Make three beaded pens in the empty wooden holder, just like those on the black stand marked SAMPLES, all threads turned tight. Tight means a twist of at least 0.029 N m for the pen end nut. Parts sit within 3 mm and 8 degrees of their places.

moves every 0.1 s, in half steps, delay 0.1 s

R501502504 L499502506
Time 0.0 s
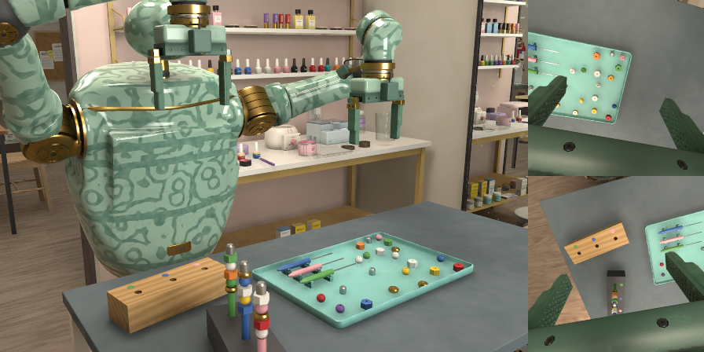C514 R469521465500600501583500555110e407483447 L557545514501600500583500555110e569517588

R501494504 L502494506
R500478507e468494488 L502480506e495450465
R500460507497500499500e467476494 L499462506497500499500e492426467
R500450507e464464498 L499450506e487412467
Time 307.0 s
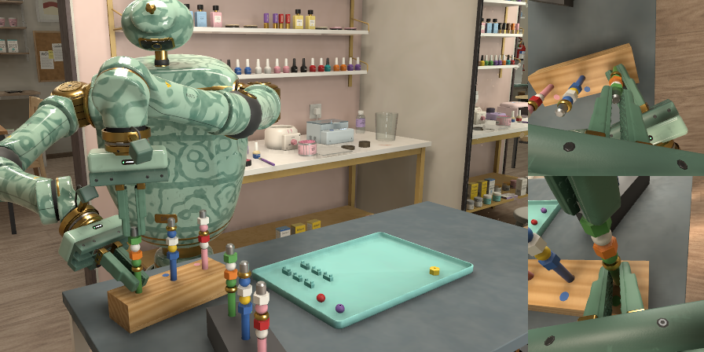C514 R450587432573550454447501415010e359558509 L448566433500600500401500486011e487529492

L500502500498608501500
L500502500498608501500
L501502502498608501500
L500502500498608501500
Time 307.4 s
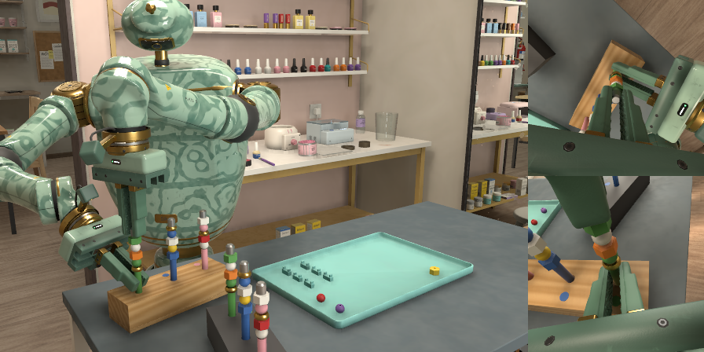C514 R450587432573550454447501415010e359558509 L448566433500600500420500560011e486531492

L500502500501608502500
L500502500500584500510
L500502500498542501500
L501502502498512501500
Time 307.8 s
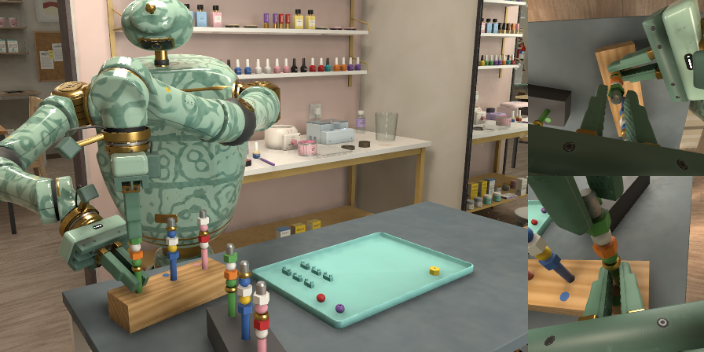C514 R450587432573550454447501415010e359558509 L448566433500600500473500596021e484533492

hold
L498500501500476500500
L498500501501434497500e501480502
L500500500501402497500
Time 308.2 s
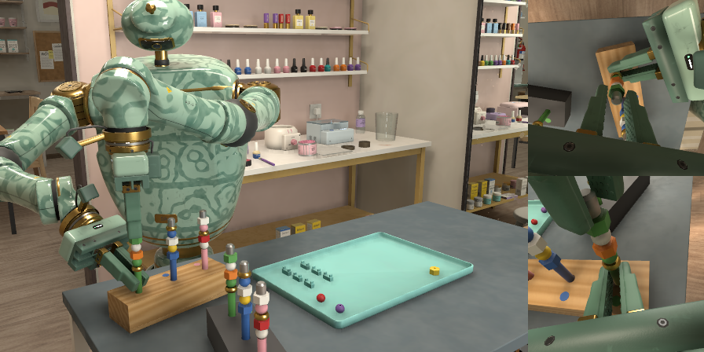C514 R450587432573550454447500415010e359558509 L448566433499600500464500593021e485533492

L503502501500390500500
L501502502498390501500
L499500503499392498500
L498500501500392500500
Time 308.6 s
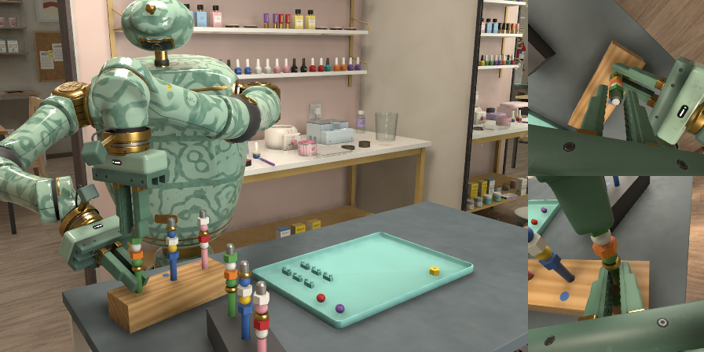C514 R450587432573550454447500415010e359558509 L448566433500600500409500541021e487531492

L499502503500392500500
L501502502500390500500
L501500502502390499500
L499500503502390499500
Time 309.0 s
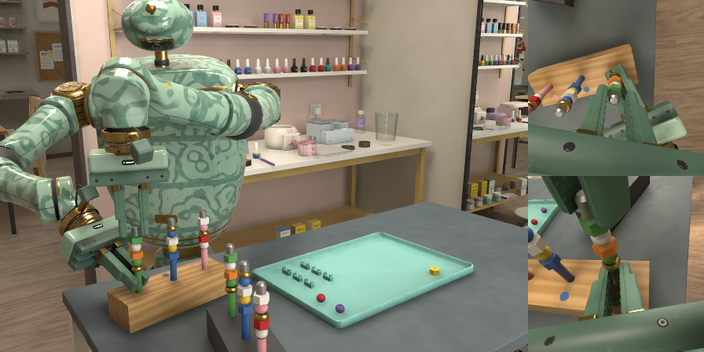C514 R450587432573550454447500415010e359558509 L448566433500600500406500465021e487530492

L499502503499390498500
L501502502499392498500
L500500500500392500500
L498500501500390500500e502476503
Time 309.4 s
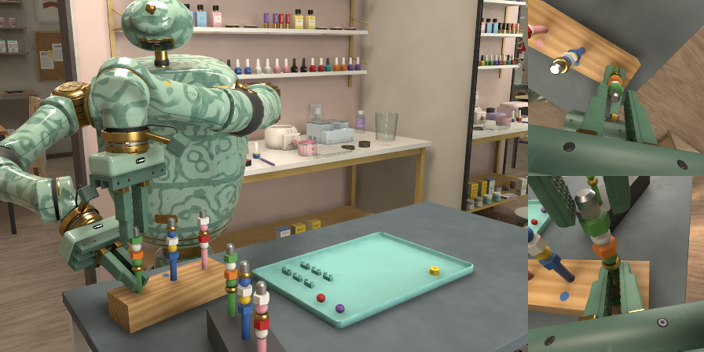C514 R450587432573550454447500415010e359558509 L448566433500600500458500409021e488528492

L499502503500390500500
L501502502502392499500
L501502502502390499500
L499500503500390500500
